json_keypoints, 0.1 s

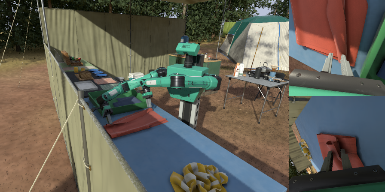R 782 -266 34, 33 70 -63, -27 -57 -77, 22. L 371 -196 55, 17 38 -91, -39 -82 -42, 22. Base. Camera 1581 569 670, -78 -53 -34, -57 82 3
{"right": {"points": [743.0, -350.7, 109.8, 787.6, -254.4, 50.1, 776.5, -278.4, 17.7]}, "left": {"points": [350.1, -241.0, 163.6, 362.9, -212.9, 45.8, 379.1, -178.3, 63.3]}, "base": [0.0, 0.0, 0.000]}

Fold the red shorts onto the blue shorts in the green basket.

{"right": {"points": [740.1, -357.1, 114.9, 785.1, -259.9, 55.6, 771.8, -288.7, 18.4]}, "left": {"points": [350.4, -242.0, 169.5, 362.0, -216.0, 50.8, 379.4, -178.8, 69.2]}, "base": [0.0, -0.1, 0.000]}
